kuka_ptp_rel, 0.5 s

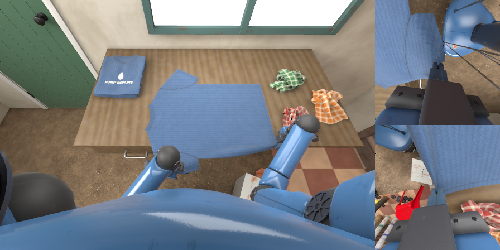R joints 33 6 102 0 -108 -127, 404 -430 845, 0 0 -100, 100 6 0, 4. L joints -41 -19 131 -2 -110 -56, 260 69 870, 4 0 -100, -99 10 -4, 3. Torso joints 698. Base. Camera 95 3 1605, 47 2 -88, 4 -100 0

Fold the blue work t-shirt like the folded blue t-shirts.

R: PTP_REL {A1 -0.53, A2 1.04, A3 0.32, A4 0.00, A5 -1.36, A6 0.52}
R: GRIP(2.1)
L: PTP_REL {A1 1.59, A2 2.43, A3 3.71, A4 -2.12, A5 -3.11, A6 -0.92}
L: GRIP(2.6)
